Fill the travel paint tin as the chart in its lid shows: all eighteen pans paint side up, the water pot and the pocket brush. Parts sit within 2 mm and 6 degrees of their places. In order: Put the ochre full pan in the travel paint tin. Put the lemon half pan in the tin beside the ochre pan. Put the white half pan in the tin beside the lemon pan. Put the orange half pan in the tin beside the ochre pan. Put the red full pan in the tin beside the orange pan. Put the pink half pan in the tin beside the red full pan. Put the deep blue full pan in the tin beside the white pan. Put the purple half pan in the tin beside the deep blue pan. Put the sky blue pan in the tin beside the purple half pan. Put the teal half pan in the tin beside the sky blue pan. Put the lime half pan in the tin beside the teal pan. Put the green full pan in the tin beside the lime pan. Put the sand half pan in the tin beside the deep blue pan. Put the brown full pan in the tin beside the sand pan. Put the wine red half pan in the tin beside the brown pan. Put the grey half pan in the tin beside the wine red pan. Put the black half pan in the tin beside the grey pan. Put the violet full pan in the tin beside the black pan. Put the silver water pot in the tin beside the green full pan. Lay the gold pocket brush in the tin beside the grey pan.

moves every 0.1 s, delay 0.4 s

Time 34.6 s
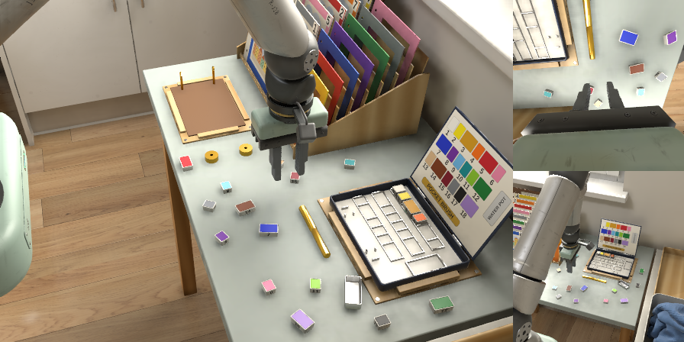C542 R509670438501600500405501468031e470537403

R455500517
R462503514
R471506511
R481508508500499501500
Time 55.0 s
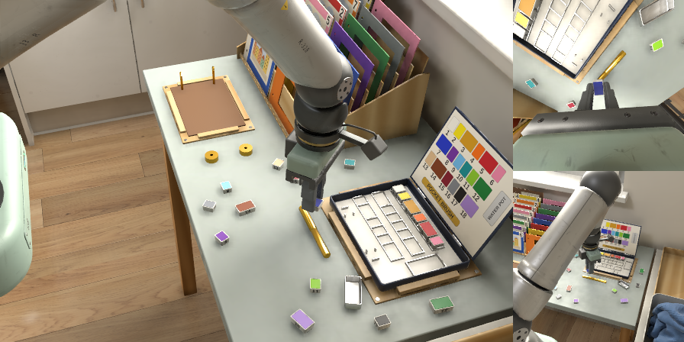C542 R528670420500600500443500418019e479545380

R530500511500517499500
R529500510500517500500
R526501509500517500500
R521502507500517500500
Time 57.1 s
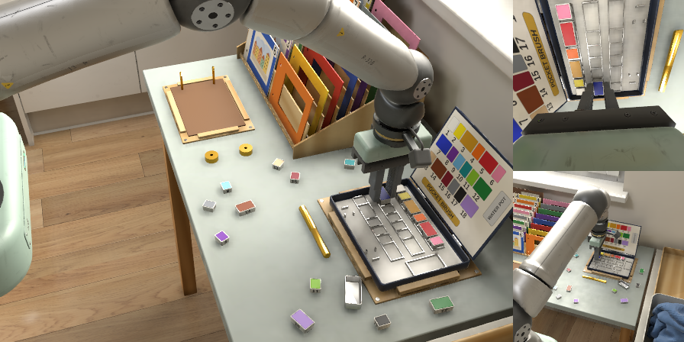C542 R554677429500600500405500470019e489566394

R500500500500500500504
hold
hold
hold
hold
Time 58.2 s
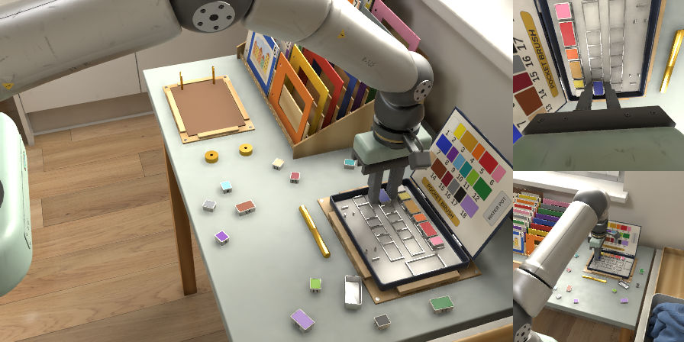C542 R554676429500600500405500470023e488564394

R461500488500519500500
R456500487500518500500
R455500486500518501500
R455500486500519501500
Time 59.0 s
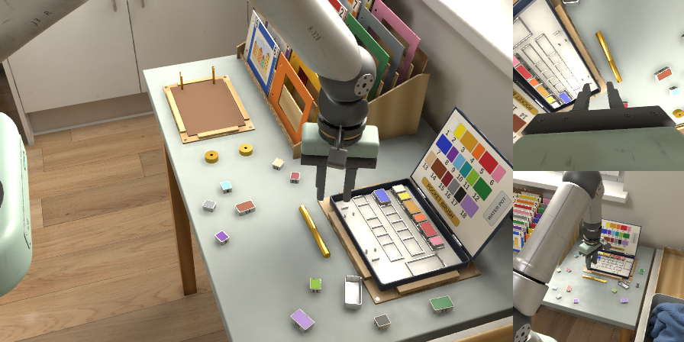C542 R528670421500600500401500516031e475541393

R457500487500519501500
R460500487500518500500
R467503489500518500500
R474506493500518501500
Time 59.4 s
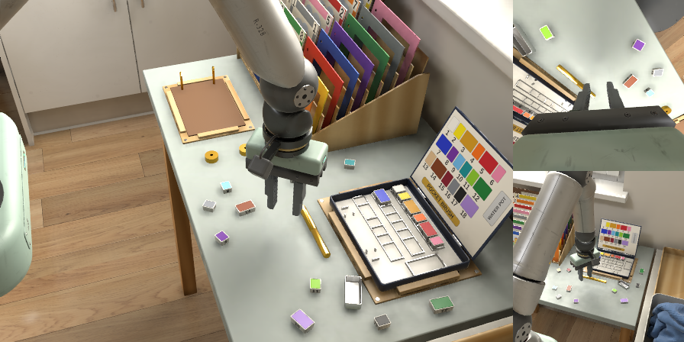C542 R508670414500600500410500543031e467531395

R484508495500515501500
R491509497500511500500
R496507499500506500500
R499504499
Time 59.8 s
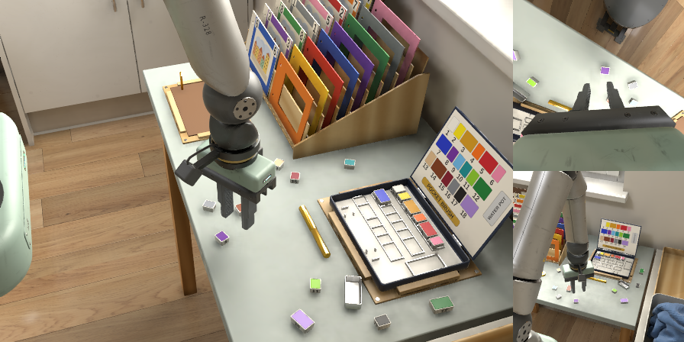C542 R492671409501600500426500567031e462527398

hold
R500500500
hold
hold
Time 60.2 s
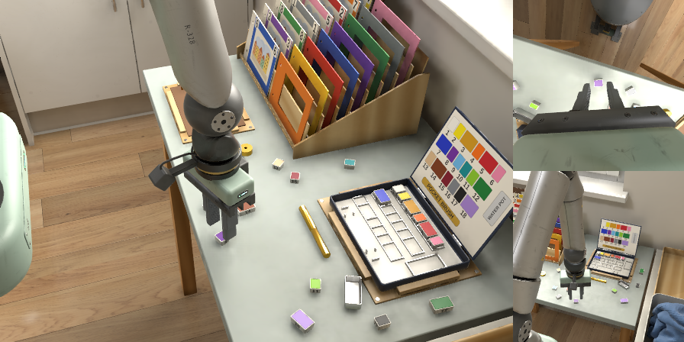C542 R488674408500600500436500577031e464529399

R500506501
R500511501
R500511500
R500508500
R500505500
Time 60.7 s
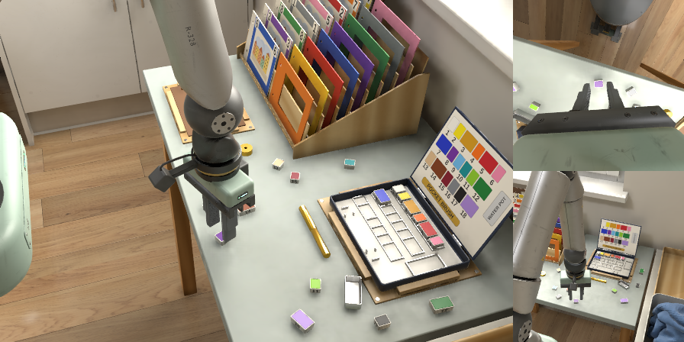C542 R488675408500600500436500577031e464529400

R500503500
hold
hold
R500500500500500500486
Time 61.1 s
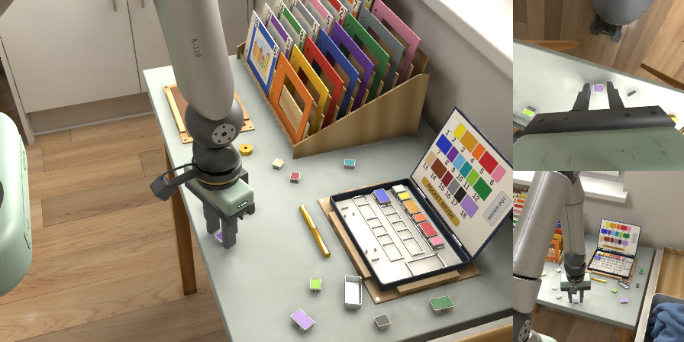C542 R488679408500600500436500577031e467532401

hold
hold
hold
hold
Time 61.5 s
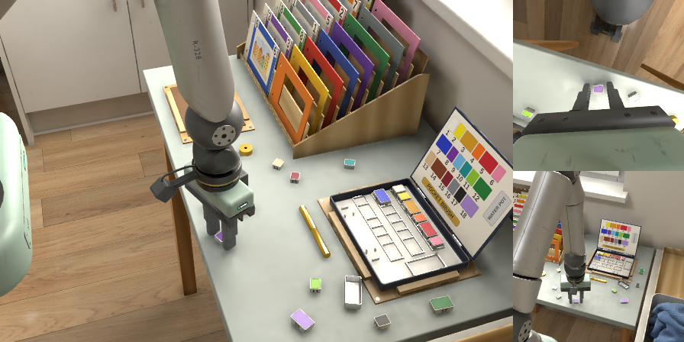C542 R488679408500600500436500577025e467533401

hold
R501493500500499500500
R502486501500496500500
R507481502500490500500
R515480503500485500500
R528485505500482500500
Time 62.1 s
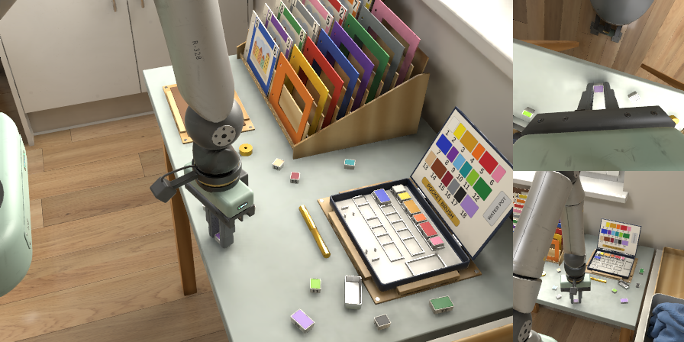C542 R488678408500600500435500576019e467532400

R539492508500481500500
R547497510500481500500
R550499510500481500500
R551500511500481500500
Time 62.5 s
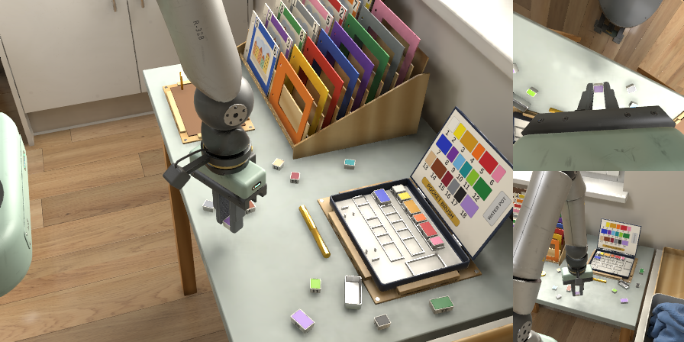C542 R495670410500600500421500562019e463528396

R552501511500481500500
R551500511500481500500
R551500511500481499500
R551500510500481499500
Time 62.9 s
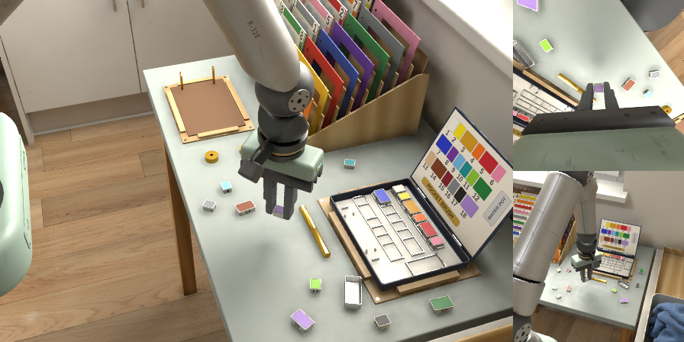C542 R516669414500600500407500536019e471536392

R549501510500482500500
R543501509500482499500
R535501507500481499500
R524503505500482499500
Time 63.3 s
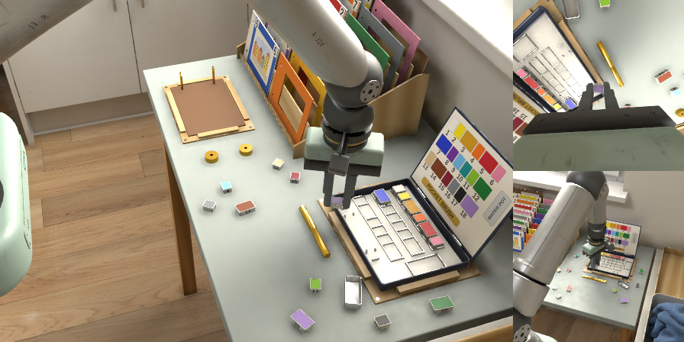C542 R539669419499600500400499507019e481548389

R515508503501484499500
R507508502501489500500
R502507500500495500500
R500506500
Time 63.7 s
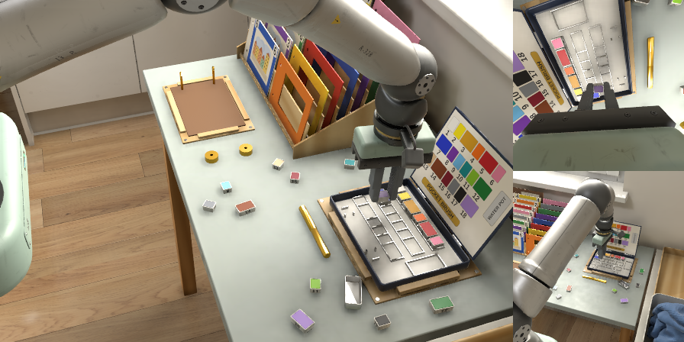C542 R554670422499600500402499479019e487561390

R500504500
hold
hold
hold
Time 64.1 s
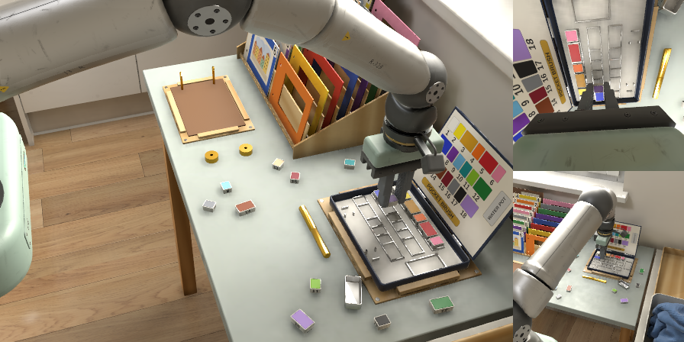C542 R556674423499600500405500469019e489565389

R500503500
R500506500
R500508500
R500507500
R500504500
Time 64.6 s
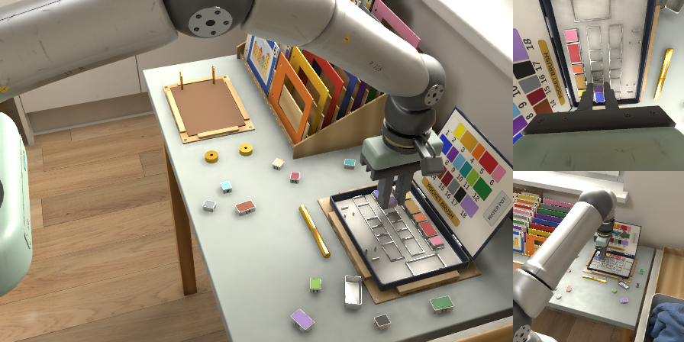C542 R556675423500600500405500469019e489565389

hold
R500500500
hold
R500500500500500499504
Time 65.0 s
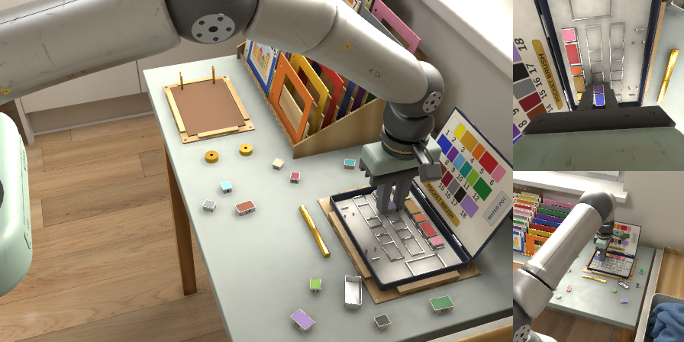C542 R556677423500600500405500469019e489567390

hold
R500499500500500500500
R500494500
R499488500500501500500
R495484501500506500500
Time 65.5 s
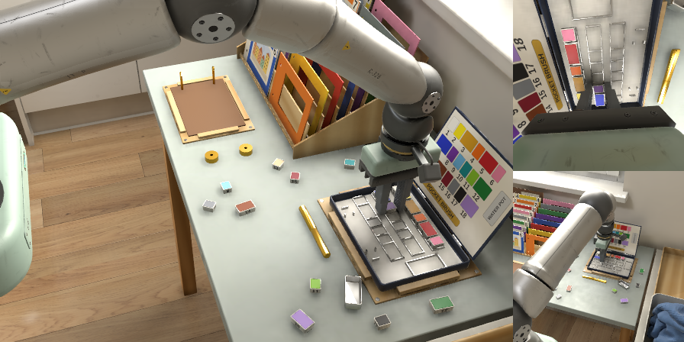C542 R556677423501600500405501469023e489567390

R490484502500511500508
R483489504500516500500
R476496505500519500500
R470500507500519501500
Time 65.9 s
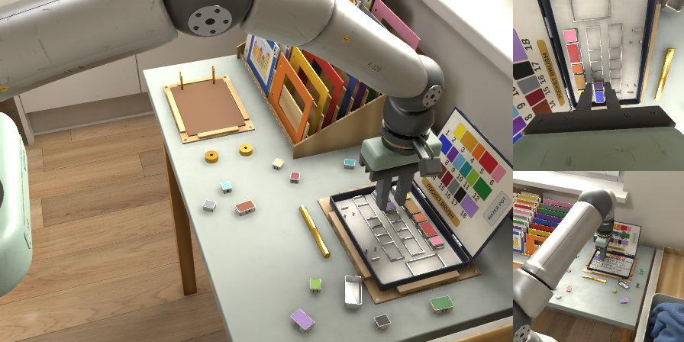C542 R555673423500600500404500473023e488563390

R466500508500519501500
R464500508500519500500
R464500508500519500500
R465500507500519500500
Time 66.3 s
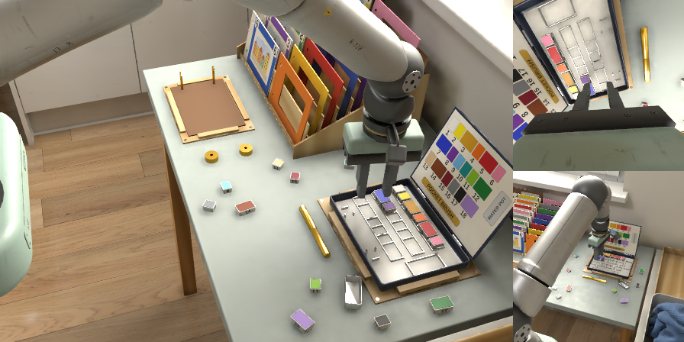C542 R545670425500600500400500499031e484554392

R465500508500519501500
R464500508500519501500
R464500508500519500500
R464500508500519500500
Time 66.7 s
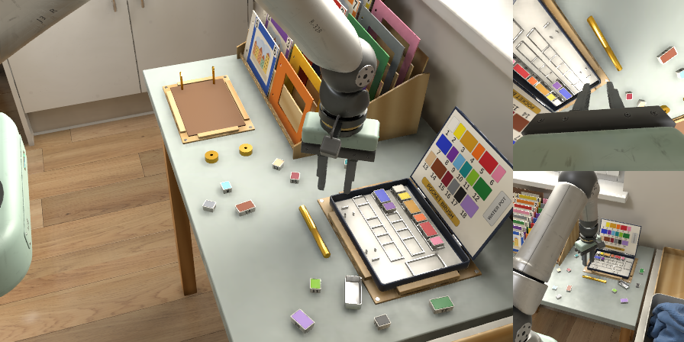C542 R530670428501600500404501529031e477544398

R465500508500519501500
R465500508500519501500
R465500508500519500500
R466500508500519500500
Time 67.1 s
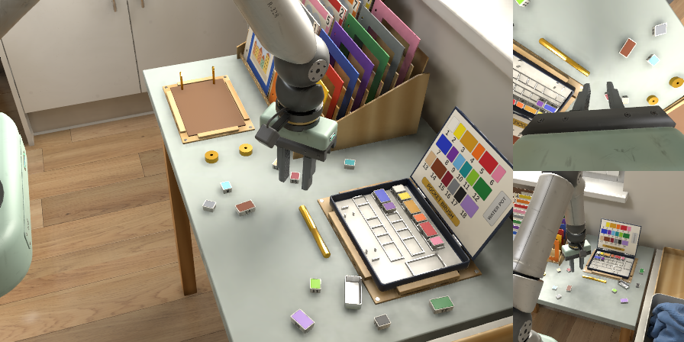C542 R514670432501600500417500555031e470537405

R469500507500519500500
R474503506500519501500
R479506505500519501500
R487508502500516500500
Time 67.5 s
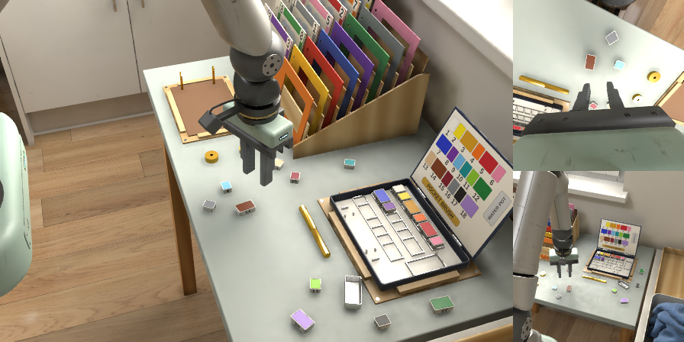C542 R498670435500600500436500577031e462531412

R493508502500511500500
R497506500500506500500
R499504500500502500500
hold
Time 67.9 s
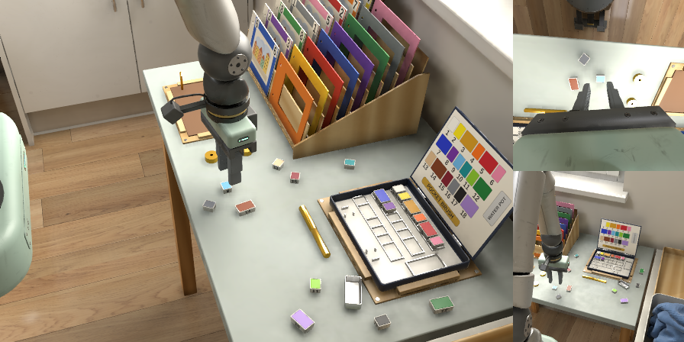C542 R489672437500600500460500592031e458531418

hold
hold
R500505500
R500511500500501500500
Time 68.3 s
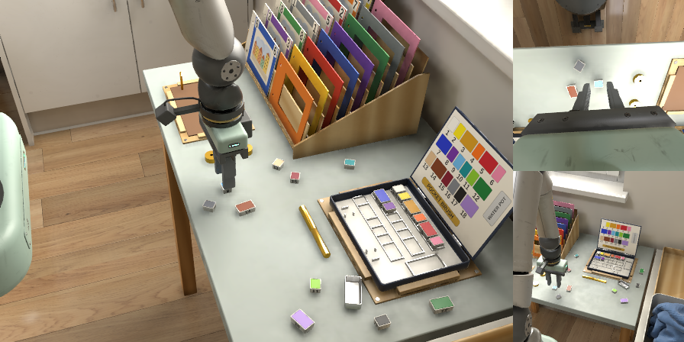C542 R488674437500600500465500594031e459532420

R500511500
R500508501
R500505500
R500503500
hold
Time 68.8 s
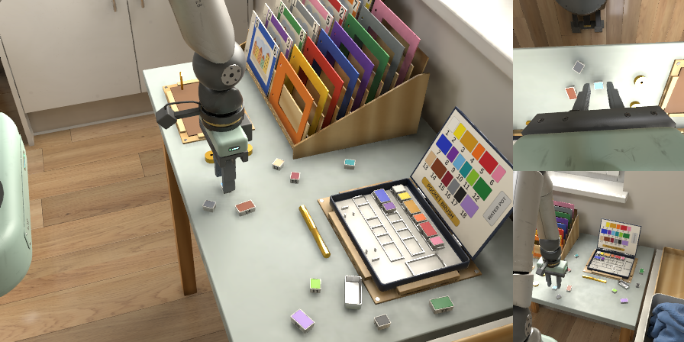C542 R488677437500600500466500594031e461534421

hold
R500500500500500500486
hold
hold
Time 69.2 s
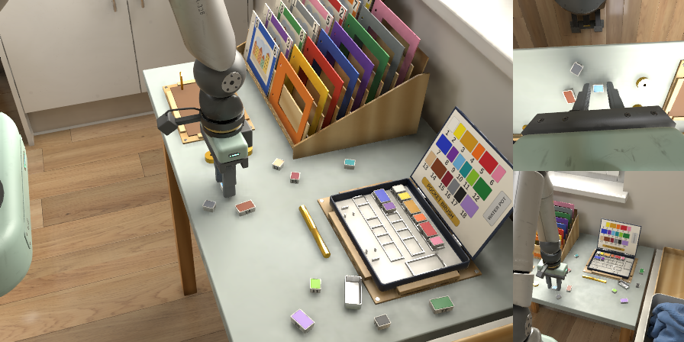C542 R488679437500600500466500594031e462535422

hold
hold
hold
R500493500500498500500
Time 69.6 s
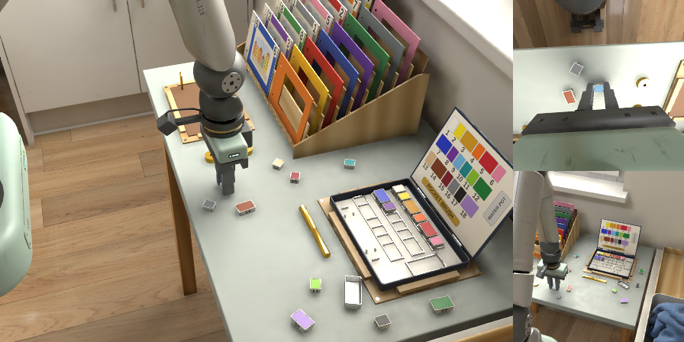C542 R488679437500600500466500594019e462535422

R501486500500496500500
R505481498500491500500
R510480497500486500500
R519485495500483500500
R527492493500482500500
R532497491500482500500
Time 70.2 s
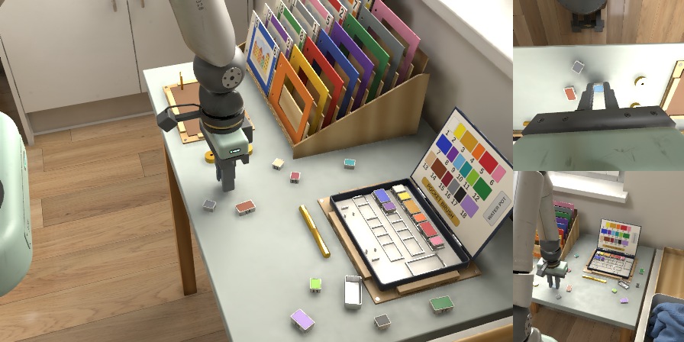C542 R489675437500600500461500592019e460532419

R534499490500482500500
R535500490500483500500
R535500490500483500500
R534500490500482500500
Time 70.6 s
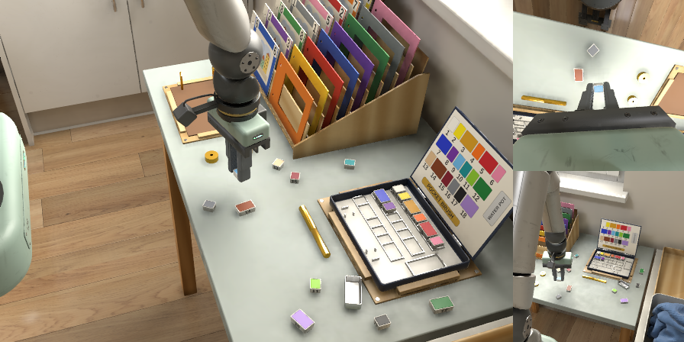C542 R498670435500600500439500579019e463531411

R535500490500482500500
R535501491500482500500
R535501491500482499500
R535500490500483499500
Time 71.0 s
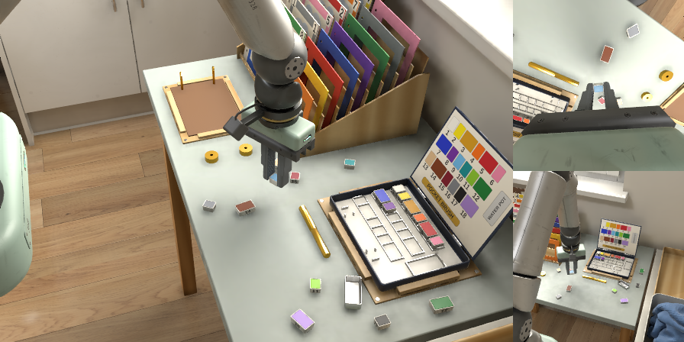C542 R515669430500600500418500557019e470537403

R534500490500483500500
R534500491500482500500
R535500491500482499500
R535500490500482499500
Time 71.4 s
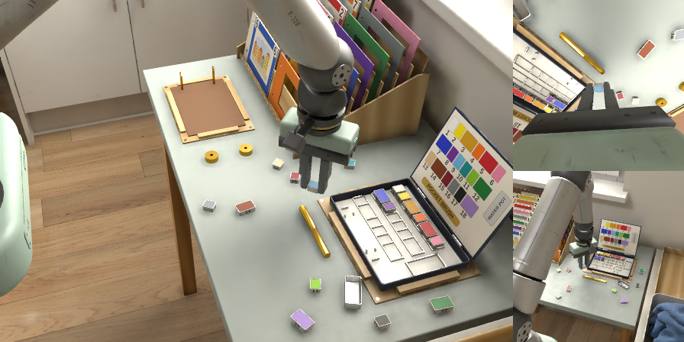C542 R529670426500600500406500535019e477544396

R533500490500482500500
R529500492500483500500
R523501494500483500500
R516504496500483500500
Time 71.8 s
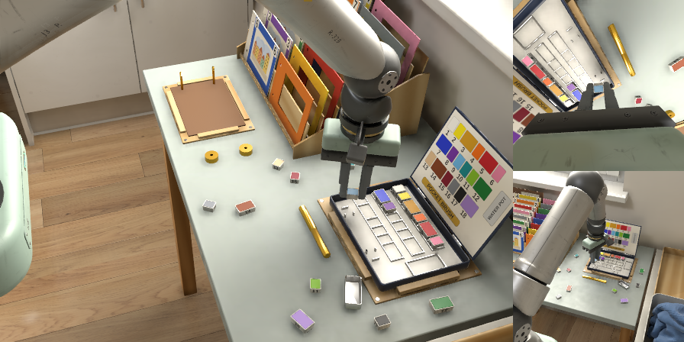C542 R544669422500600500400500509019e483553391

R510508498500485499500
R504509499500490499500
R501507499
R500505500500499500500
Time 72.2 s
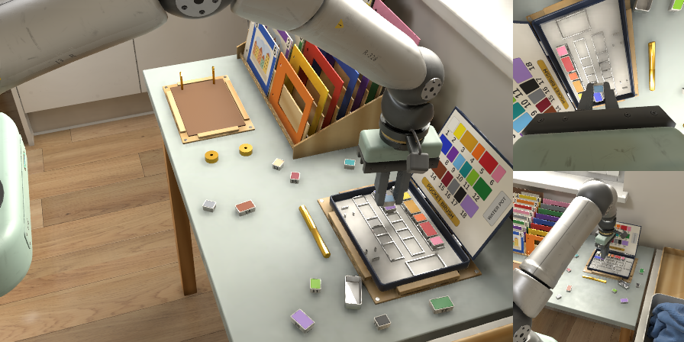C542 R556670419499600500402499482019e488562388

R500503500
hold
hold
R500500500
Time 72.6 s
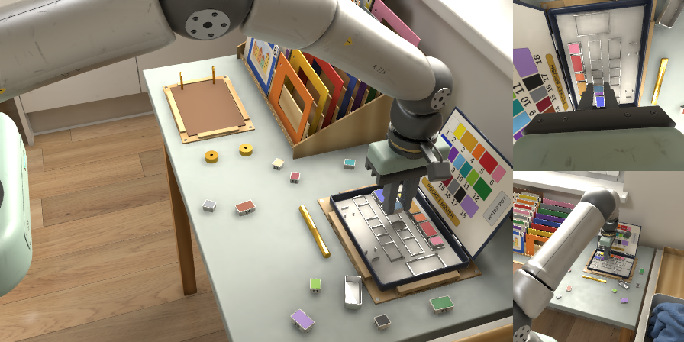C542 R557673418500600500405500470019e489565387

hold
R500501500
R500504500
R500507500501500500500
R500507500
R500507500
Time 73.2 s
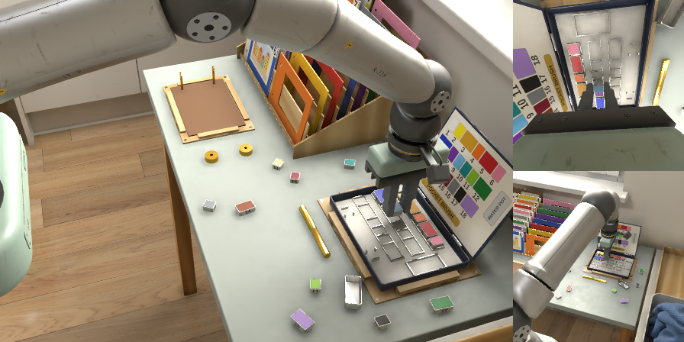C542 R557674418500600500405500470019e489565387

hold
R500502500
hold
hold
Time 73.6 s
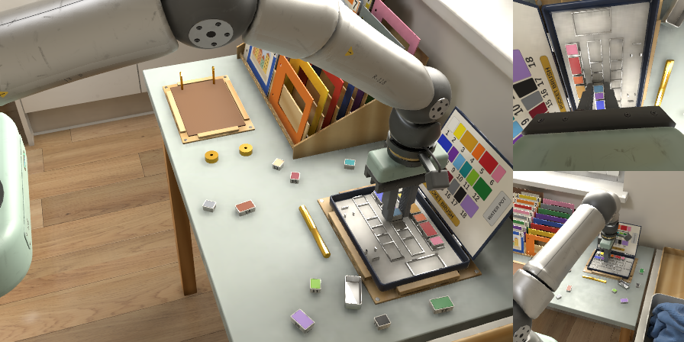C542 R557677418500600501405500470019e489567387

R500500500500500500504
hold
hold
hold
R500497500
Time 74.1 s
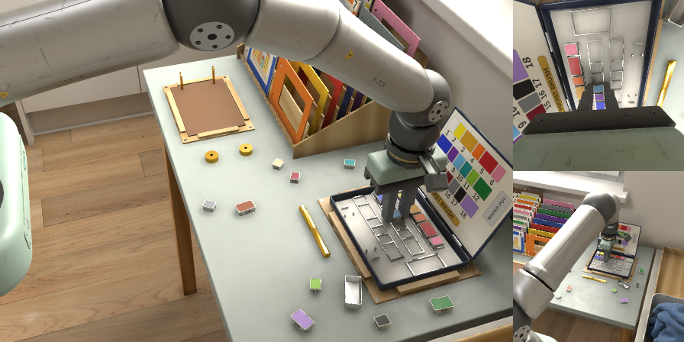C542 R557677418500600501405500470023e490567387

R500491500e499496496
R499485503500502500500
R497483507501505501500
R493486517502508501508
R489494526503511501500
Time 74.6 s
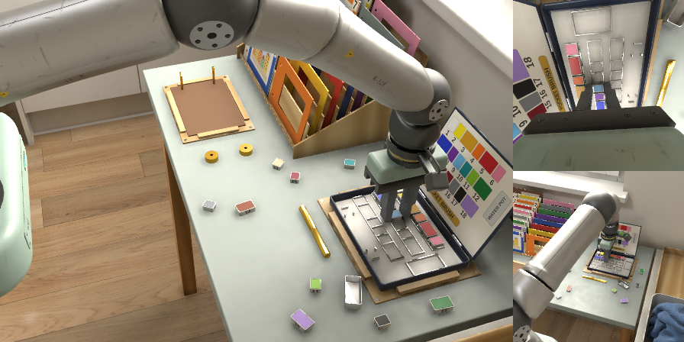C542 R557675418500600501405500470023e489566386

R486499534503512500500
R484500539503512500500
R483500540503512501500
R484500539503512501500
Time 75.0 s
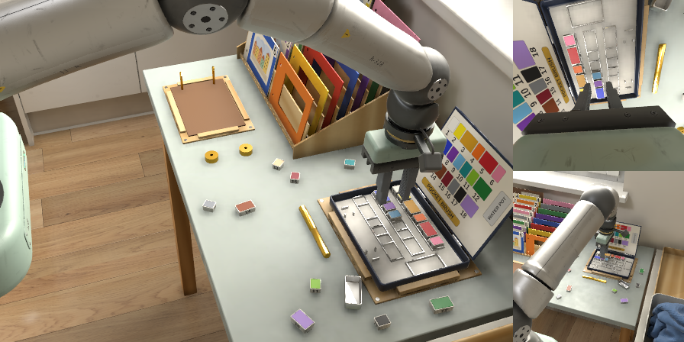C542 R554670425499600503402500481031e488562389

R486501535503512500500
R488504529503512499500
R492507520503510500500
R496508511502508500500
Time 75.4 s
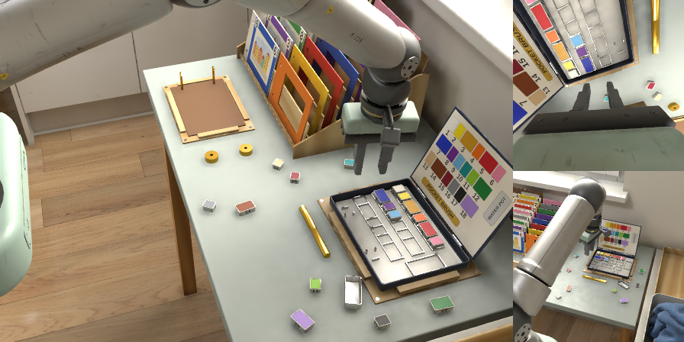C542 R547670442500600508400500500031e486559397

R498507505501505500500
R498505503501503500500
hold
R500501500
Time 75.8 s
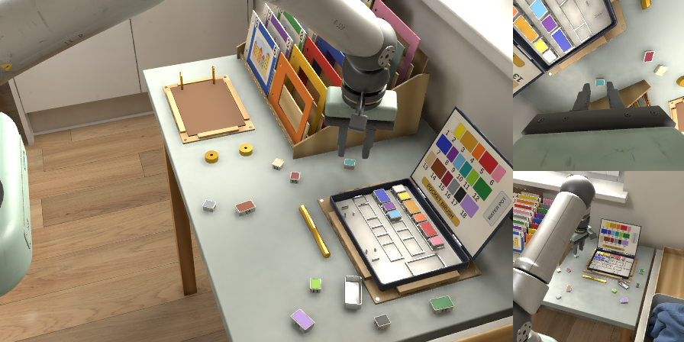C542 R544673451502599511401500515031e485559403

hold
hold
R500505499
R500511499500501500500
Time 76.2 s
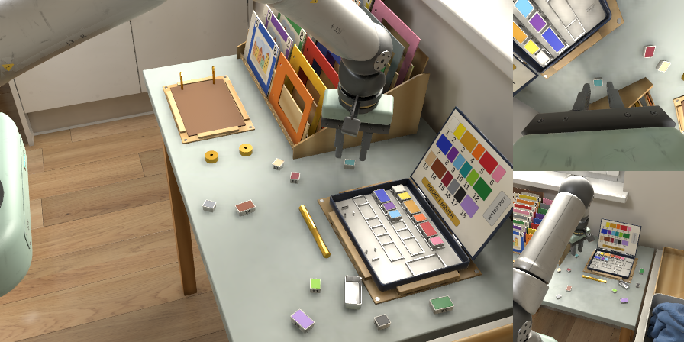C542 R543674452502599512402500518031e485560403

R500512500
R500509500
R501505500
R501502500
hold
